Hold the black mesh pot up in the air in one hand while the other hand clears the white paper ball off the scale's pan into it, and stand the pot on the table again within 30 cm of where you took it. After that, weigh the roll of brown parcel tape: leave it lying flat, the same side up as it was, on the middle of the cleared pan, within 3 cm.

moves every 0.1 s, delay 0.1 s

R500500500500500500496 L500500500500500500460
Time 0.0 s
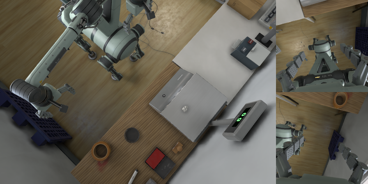C578 R420687282500600500432500426116e456641357 L501680370500600500433500426116e529635449

R504504498499500498500 L504503495499501499460
R509511496497499495500 L510508488497502498460
R515518493495498493500 L516513480494504496500
R519522490493498490500 L521516474492505495460
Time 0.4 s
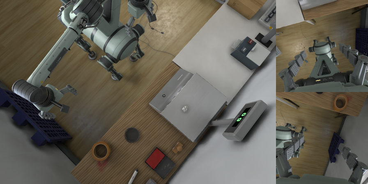C578 R424692280506600496434501425112e457641358 L505684365503600495430499429100e530637447

R523526489491497488500 L524518470491506494466e506507493
R526529488490497487500 L527521466490506493500e506507493
R527531488490497486500 L529522464490507493500e509510492
R528532487490497486500 L530523463489507493500e511512491
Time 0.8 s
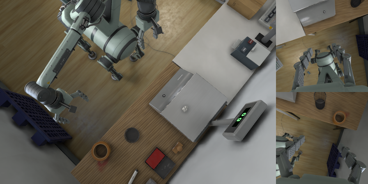C578 R435705275526595482437503422112e458641360 L516693350511598481423496436066e533641443

R528532487490497486500 L530523463489507493500e511512492
R527531487490497485500 L529522464489507493500e510513491
R526531487490496485500 L529522463489507492500e510514491
R527531487489496486500 L528522463489507492500e511515490
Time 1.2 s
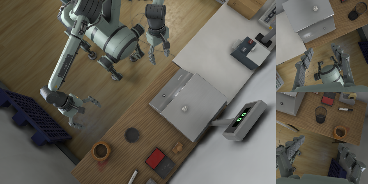C578 R447719268547583471443504418112e455640358 L529703334518592464416495446066e538647438

R528531487489497486500 L529522463489507493500e511516490
R527531488490497485500 L529522463488507493500e510518489
R526531487490497485500 L529523463488507493500e510519489
R526531487490497486500 L528522463489507493500
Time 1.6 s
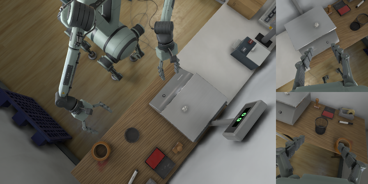C578 R459733263565565462447503415112e449643348 L542713317522582448410496456066e542655433

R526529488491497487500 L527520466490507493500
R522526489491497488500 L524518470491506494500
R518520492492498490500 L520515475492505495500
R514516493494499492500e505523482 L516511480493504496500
